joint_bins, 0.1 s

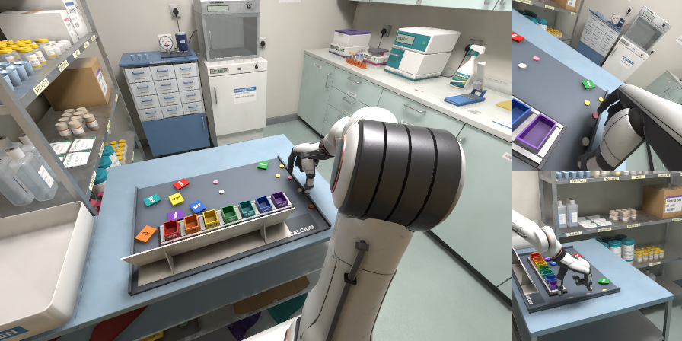R joints 38 10 109 29 46 -76, 570 -251 59, 0 8 -100, 100 0 0, 73, tips 22 1 176, 22 129 178, 9 62 105, -14 57 94, -30 56 85. Torso joints 395. Base. Camera 21 126 632, 72 -27 -64, -34 -94 0

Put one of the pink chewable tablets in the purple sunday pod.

127 128 127 128 128 129 105 129 133 128 129 123 128 128 128 128 128 128 128 128 128 128 128 128 128 128
